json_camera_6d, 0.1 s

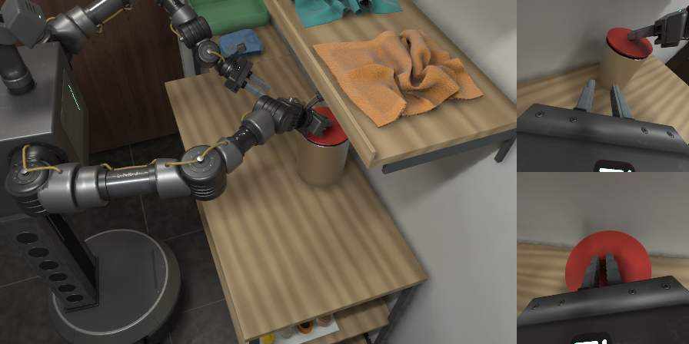R 202 -152 1368, 63 0 77, 61 61 -50, 13. L 20 -257 1460, 84 51 18, -32 74 -59, 29. Camera 1207, -1 -62 -78
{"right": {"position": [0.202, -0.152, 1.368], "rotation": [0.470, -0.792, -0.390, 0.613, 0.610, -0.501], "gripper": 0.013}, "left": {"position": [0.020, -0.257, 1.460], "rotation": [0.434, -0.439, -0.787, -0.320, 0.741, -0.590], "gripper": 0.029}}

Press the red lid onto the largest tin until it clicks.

{"right": {"position": [0.203, -0.150, 1.372], "rotation": [0.469, -0.792, -0.391, 0.613, 0.611, -0.501], "gripper": 0.000}, "left": {"position": [0.020, -0.257, 1.459], "rotation": [0.434, -0.438, -0.787, -0.320, 0.742, -0.589], "gripper": 0.029}}
